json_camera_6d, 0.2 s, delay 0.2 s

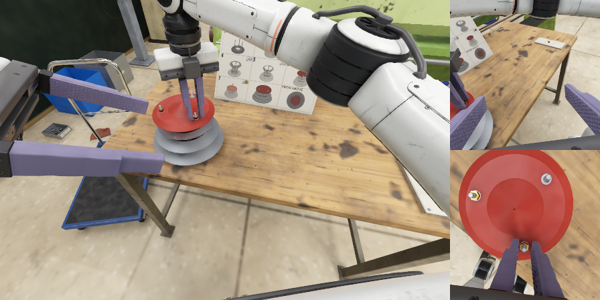R -82 -103 503, 0 65 76, 93 -27 24, 20. L -114 -29 257, 79 10 60, 41 64 -65, 128. Base. Camera 474, 0 -65 -76
{"right": {"position": [-0.082, -0.103, 0.503], "rotation": [-0.360, -0.709, 0.606, 0.933, -0.272, 0.236], "gripper": 0.020}, "left": {"position": [-0.114, -0.029, 0.257], "rotation": [0.451, -0.760, -0.467, 0.408, 0.641, -0.650], "gripper": 0.128}, "base": [0.000, 0.000, 0.000]}

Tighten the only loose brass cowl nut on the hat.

{"right": {"position": [-0.083, -0.102, 0.503], "rotation": [-0.362, -0.708, 0.607, 0.932, -0.276, 0.234], "gripper": 0.009}, "left": {"position": [-0.114, -0.029, 0.257], "rotation": [0.451, -0.760, -0.467, 0.408, 0.641, -0.650], "gripper": 0.128}, "base": [0.000, 0.000, 0.000]}
